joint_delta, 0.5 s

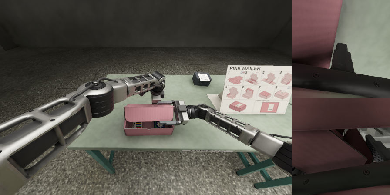R joints 37 42 -60 78 -26 61 -119, 437 -73 135, -2 100 0, -98 -2 -19, 97. L joints 76 -13 -98 32 -100 70 -41, 567 -54 59, 17 0 -99, 99 1 17, 0. Torso joints 451. Base. Head 0 43. Camera 122 0 529, 73 0 -68, 0 -100 0

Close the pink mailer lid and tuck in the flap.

R501486482464515508473482 L498499498500497497502500 T499 B500500500 E500499
